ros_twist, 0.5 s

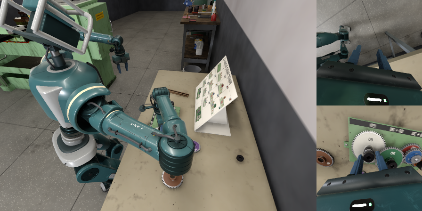R 294 -278 85, -1 0 -100, 49 87 0, 36. L 419 292 132, 0 0 -100, 100 0 0, 46. Base. Camera -33 -674 687, 47 59 -66, 77 -64 -3

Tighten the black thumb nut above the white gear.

right_twist: {linear: {x: 0.001, y: -0.001, z: -0.002}, angular: {x: 0.00, y: 0.00, z: 2.14}}
right_gripper: {position: 0.036}
left_twist: {linear: {x: 0.000, y: 0.000, z: 0.000}, angular: {x: 0.00, y: 0.00, z: 0.00}}
left_gripper: {position: 0.046}
cmd_vel: {linear: {x: 0.000, y: 0.000}, angular: {z: 0.000}}
